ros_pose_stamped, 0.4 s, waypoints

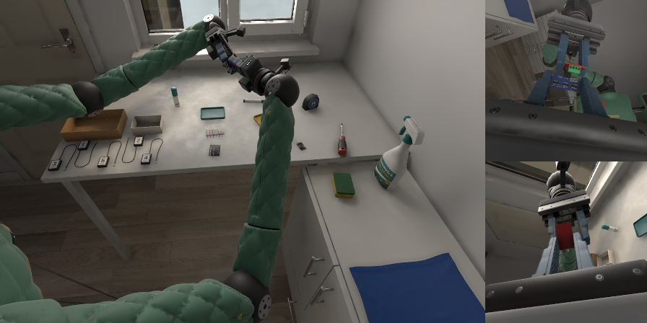R 853 60 356, 20 98 -6, 47 -15 -87, 24. L 852 90 346, -50 -85 -15, -49 14 86, 44. Camera 310 -466 746, 50 45 -74, 68 -74 1
right_pose: {position: {x: 0.8533, y: 0.0598, z: 0.3563}, orientation: {x: -0.719, y: -0.113, z: -0.241, w: 0.642}}
right_gripper: {position: 0.0240}
left_pose: {position: {x: 0.8524, y: 0.0896, z: 0.3457}, orientation: {x: 0.657, y: -0.376, z: -0.007, w: 0.654}}
left_gripper: {position: 0.0440}

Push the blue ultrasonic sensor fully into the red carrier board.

right_pose: {position: {x: 0.8526, y: 0.0659, z: 0.3545}, orientation: {x: -0.720, y: -0.114, z: -0.239, w: 0.642}}
right_gripper: {position: 0.0001}
left_pose: {position: {x: 0.8512, y: 0.0900, z: 0.3448}, orientation: {x: 0.656, y: -0.375, z: -0.005, w: 0.655}}
left_gripper: {position: 0.0341}
